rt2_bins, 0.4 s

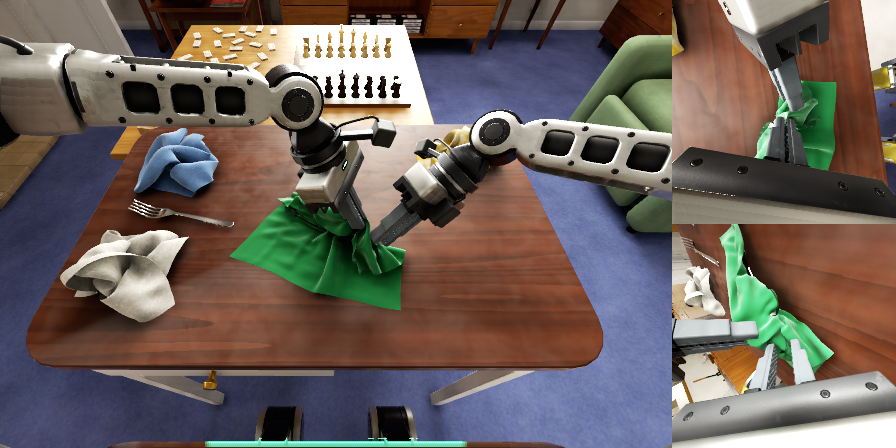R 381 -75 851, -27 66 -70, 27 -65 -71, 20. L 399 -33 873, -15 -40 -90, -94 34 0, 2. Base. Head 0 54. Camera 113 0 1259, 58 0 -81, 0 -100 0

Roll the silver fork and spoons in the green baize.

0 134 116 137 131 130 128 209 128 128 128 128 128 128 248 128 128 128 128 128
